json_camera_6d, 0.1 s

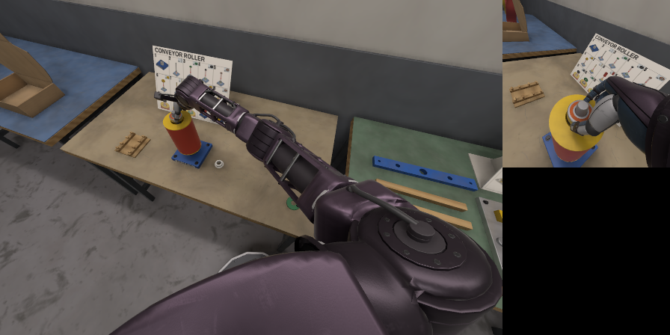R -275 -195 658, -45 54 71, -21 -84 50, 27, tips 14 10 105, 13 62 105, 5 38 53, -8 36 47, -19 35 42. Base. Camera 693, 0 -52 -85
{"arm": {"position": [-0.275, -0.195, 0.658], "rotation": [-0.868, -0.081, -0.490, -0.206, -0.839, 0.503], "gripper": 0.027, "thumb": [0.014, 0.010, 0.105], "index": [0.013, 0.062, 0.105], "middle": [0.005, 0.038, 0.053], "ring": [-0.008, 0.036, 0.047], "little": [-0.019, 0.035, 0.042]}, "base": [0.000, 0.000, 0.000]}

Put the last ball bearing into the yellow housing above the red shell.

{"arm": {"position": [-0.275, -0.191, 0.666], "rotation": [-0.868, -0.081, -0.491, -0.206, -0.840, 0.502], "gripper": 0.012, "thumb": [0.016, 0.034, 0.100], "index": [0.016, 0.039, 0.098], "middle": [0.005, 0.038, 0.053], "ring": [-0.008, 0.035, 0.047], "little": [-0.018, 0.035, 0.042]}, "base": [0.000, 0.000, 0.000]}
